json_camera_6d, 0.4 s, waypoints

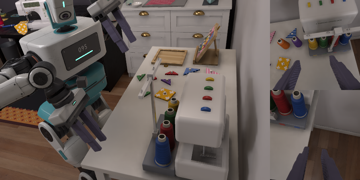R -109 159 719, 51 77 39, -26 57 -78, 30. L -23 -159 809, 52 77 36, -32 57 -76, 70. Base. Camera 703, -11 -82 -56
{"right": {"position": [-0.109, 0.159, 0.719], "rotation": [0.822, -0.291, -0.489, -0.260, 0.571, -0.779], "gripper": 0.030}, "left": {"position": [-0.023, -0.159, 0.809], "rotation": [0.793, -0.282, -0.540, -0.317, 0.566, -0.761], "gripper": 0.070}, "base": [0.000, 0.000, 0.000]}

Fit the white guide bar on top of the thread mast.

{"done": true}
